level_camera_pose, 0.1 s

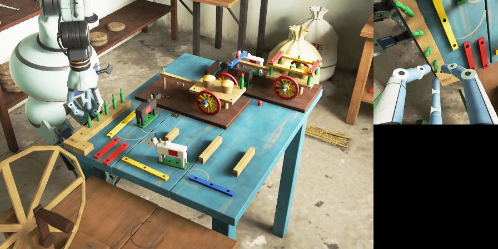R -313 763 1148, 0 100 0, 7 0 -100, 26, tips 0 -21 146, 18 11 147, -18 10 146. Base. Camera 849, 0 58 81, 100 1 0
R422691537500600500507500400026t500500500i500500500m500500500 B500500500

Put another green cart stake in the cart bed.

R422695537500600499507499400026t500499500i501500500
